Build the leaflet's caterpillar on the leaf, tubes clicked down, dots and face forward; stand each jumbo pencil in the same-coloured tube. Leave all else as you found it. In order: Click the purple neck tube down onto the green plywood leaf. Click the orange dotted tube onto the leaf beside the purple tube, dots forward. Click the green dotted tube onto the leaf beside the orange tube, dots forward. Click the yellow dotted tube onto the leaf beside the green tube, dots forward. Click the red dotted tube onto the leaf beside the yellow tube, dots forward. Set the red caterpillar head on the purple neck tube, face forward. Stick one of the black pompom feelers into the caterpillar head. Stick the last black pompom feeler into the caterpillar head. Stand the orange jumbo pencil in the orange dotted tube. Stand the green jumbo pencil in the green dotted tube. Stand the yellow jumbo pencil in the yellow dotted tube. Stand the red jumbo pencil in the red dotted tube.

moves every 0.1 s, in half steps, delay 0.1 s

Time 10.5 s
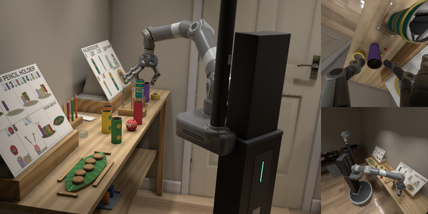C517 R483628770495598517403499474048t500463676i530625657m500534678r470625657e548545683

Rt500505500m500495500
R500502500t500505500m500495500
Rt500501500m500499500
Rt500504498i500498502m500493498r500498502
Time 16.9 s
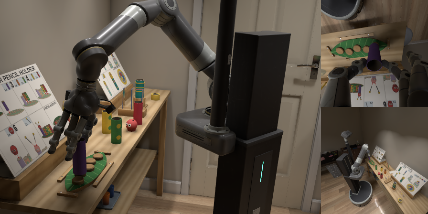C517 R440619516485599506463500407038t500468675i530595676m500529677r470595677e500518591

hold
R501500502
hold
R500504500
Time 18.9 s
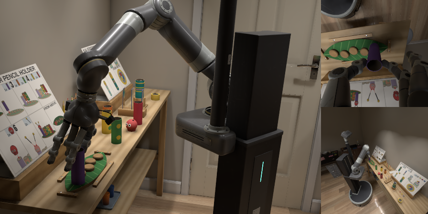C517 R439626516483598504464498407039t500467676i530595676m500530678r470595677e497520592

Rt500496500m500503500
Rt500497500
hold
Ri500511494m500501500r500511494
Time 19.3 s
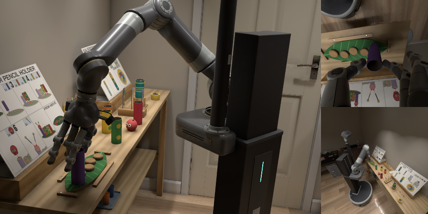C517 R439626516483598504464498407045t500464676i530595676m500533678r470595677e497520592

Ri500517491m500501500r500517491
R500498500i500520488m500501500r500519489
R500494500i500516489r500516489
R500484500i500513490r500512491
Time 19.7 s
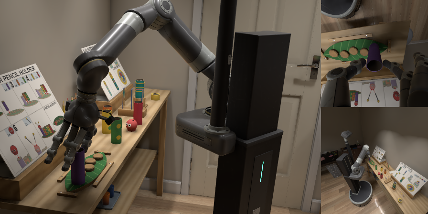C517 R439626516483598504464498407047t500464676i530614665m500534678r470614666e498520592

R500474500t500504500i500510492m500497500r500511491
R500470500m500496500
R500474500498500501500t500505500
R500484500t500505500m500496500
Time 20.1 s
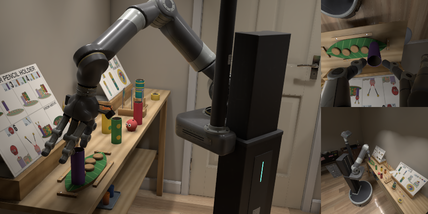C517 R439620516482598504464497407040t500467676i530624658m500531678r470624657e500518593

Rt500504500m500496500
R498502501t500504500m500496500
R498506501t500501500m500498500
R500508500t500505499i500497503m500493498r500497503
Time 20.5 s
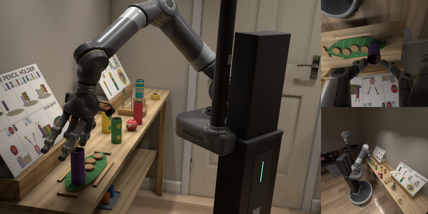C517 R439620516482598504464497407032t500471676i530624657m500527678r470625657e500518593

R500508500t500501500i500501500m500499500r500499500
R500510500t500505499i500497502m500493499r500498502
R500512500t500505499i500496503m500494499r500496503
R501516502i500494505m500492499r500492506
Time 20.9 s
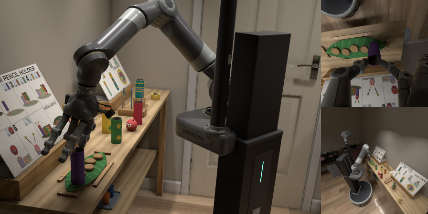C517 R439621516482598503464497407027t500473675i530619662m500524677r470622659e499518592

R501520502t500506499i500497503m500492498
R501520502t500507499i500498502m500490498r500492506
R501522502t500507498i500498502m500490497r500492505
Rt500507498i500496503m500489497r500492505
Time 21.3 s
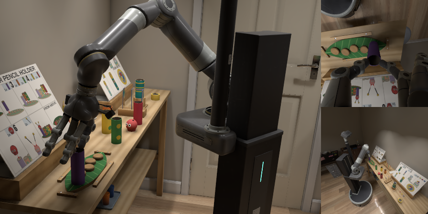C517 R439621516482598503464497407025t500475675i530614666m500523676r470612667e499518592

Ri500495503m500490498r500492505
Ri500496503m500491498r500492505
Rm500490498r500492505
R501520502i500495503r500491504
